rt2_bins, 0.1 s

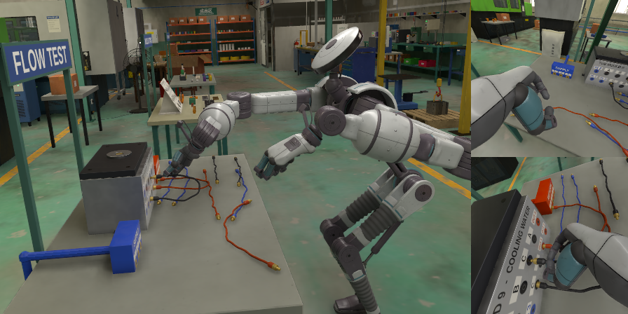R 910 206 117, 71 29 -64, -2 -90 -43, 0, tips 26 45 133, 29 66 136, 9 56 79. L 557 597 227, 31 -47 -82, -83 -56 1, 9, tips 24 -37 133, 26 -80 135, 9 -54 92. Base. Camera 756 1872 667, -7 -96 -28, -99 9 -5

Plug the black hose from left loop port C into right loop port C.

0 129 128 128 127 126 128 255 128 128 128 128 128 128 128 128 128 128 128 128 128 128 128 234 128 128 128 128 128 128 128 128 128 128 128 128
